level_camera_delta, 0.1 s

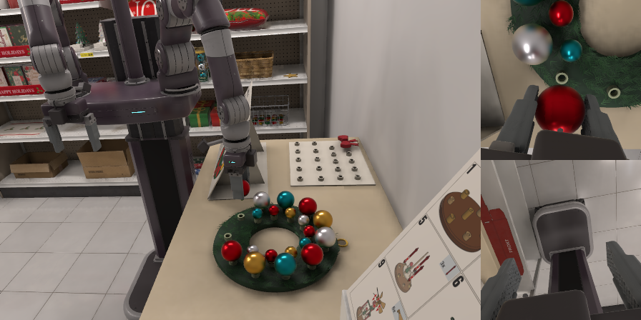R -459 355 830, 0 100 0, -100 0 9, 94. L -38 500 795, 0 100 1, -29 1 -96, 48. Base. Camera 616, -4 46 89, 100 8 0

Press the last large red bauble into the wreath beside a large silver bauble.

R500500500500500500500 L493508500499501501491 B500500500
